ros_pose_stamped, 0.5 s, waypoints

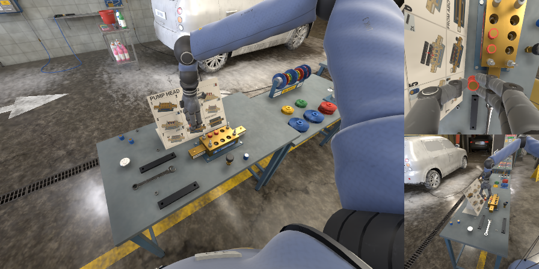R 720 -126 154, 0 1 -100, -96 -28 0, 14, tips 0 -18 177, 15 16 178, -15 19 178. Base. Head -15 46. Camera 135 -26 697, 67 -18 -72, -26 -97 0
pose: {position: {x: 0.7197, y: -0.1255, z: 0.1543}, orientation: {x: -0.799, y: 0.601, z: 0.001, w: 0.003}}
gripper: {position: 0.0137}
thumb: {thumb_x: 0.0000, thumb_y: -0.0183, thumb_z: 0.1766}
index: {index_x: 0.0152, index_y: 0.0165, index_z: 0.1776}
middle: {middle_x: -0.0152, middle_y: 0.0193, middle_z: 0.1784}
base: {forward: 0.0000, left: 0.0000, turn_left: 0.000}
head: {pan: -0.261, tilt: 0.805}

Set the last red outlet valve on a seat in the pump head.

pose: {position: {x: 0.7179, y: -0.2689, z: 0.1378}, orientation: {x: -0.799, y: 0.601, z: 0.000, w: 0.000}}
gripper: {position: 0.0000}
thumb: {thumb_x: 0.0000, thumb_y: -0.0051, thumb_z: 0.1715}
index: {index_x: 0.0152, index_y: 0.0067, index_z: 0.1738}
middle: {middle_x: -0.0152, middle_y: 0.0065, middle_z: 0.1736}
